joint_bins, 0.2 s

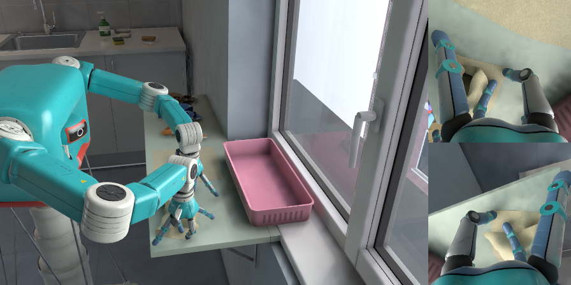R joints 68 53 -75 104 78 -80 -55, 446 -215 13, -1 0 -100, -51 86 0, 18, tips 0 -16 123, 95 0 110, 0 16 123, -96 0 108. L joints 76 13 -70 71 -107 87 137, 470 -13 15, 0 0 -100, 39 92 0, 18, tips 0 16 123, 92 0 112, 0 -15 123, -90 0 114. Torso joints 383. Base. Camera 465 -1093 768, 7 88 -47, 100 -8 -1

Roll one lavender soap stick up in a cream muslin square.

127 127 128 126 127 129 127 36 128 128 128 128 128 128 128 128 128 128 128 128 128 128 128 127 128 127 128 36 128 128 128 128 128 128 128 128 128 128 128 128 128 128 128 128
